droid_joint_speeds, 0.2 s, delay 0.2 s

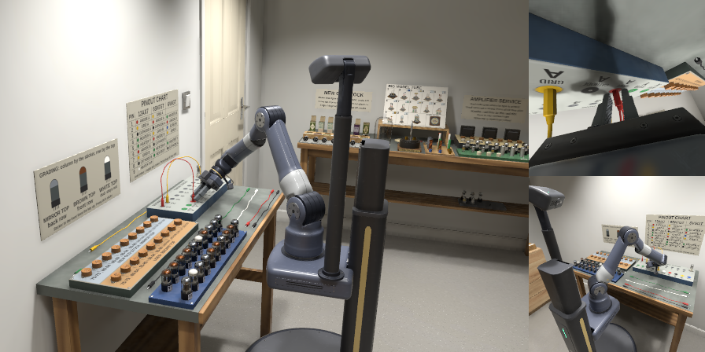R joints 38 42 83 56 67 -116, 550 -168 63, 50 58 -64, -75 66 0, 20. Torso joints 378. Base. Camera -168 1675 767, 21 -93 -29, -97 -23 3

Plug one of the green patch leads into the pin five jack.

[0.05, -0.04, -0.01, -0.03, 0.06, 0.02, 0.82, 0.000, 0.000, 0.000, 0.00]
